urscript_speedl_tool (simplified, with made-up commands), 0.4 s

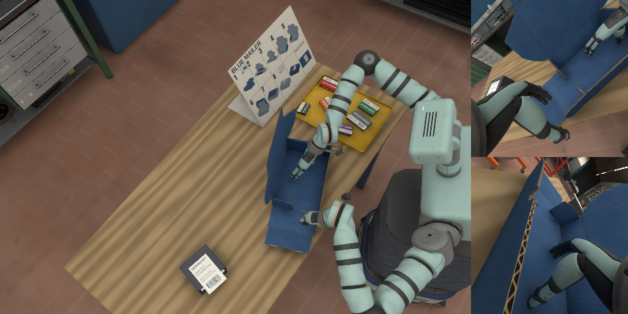R 121 1411 709, -14 98 11, -71 -2 -70, 81, tips 9 -8 104, 17 89 104, 3 86 105. L 147 1294 449, 25 97 3, 93 -23 -28, 61, tips 13 -2 104, 18 -76 105, 4 -76 105. Base. Camera 1423, -9 87 48, 99 10 0

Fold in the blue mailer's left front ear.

right: speedl(in_tool([0.000, 0.000, 0.000, 0.00, 0.00, 0.00]), a=5)
right: rq_move(0)
right: set_thumb([0.000, 0.000, 0.000])
right: set_index([0.000, 0.000, 0.000])
right: set_middle([0.000, 0.000, 0.000])
left: speedl(in_tool([-0.058, 0.086, 0.051, -0.30, 0.01, 0.00]), a=5)
left: rq_move(59)
left: set_thumb([0.000, 0.000, 0.000])
left: set_index([0.000, 0.000, 0.000])
left: set_middle([0.000, 0.000, 0.000])
set_base([0.000, 0.000, 0.000])
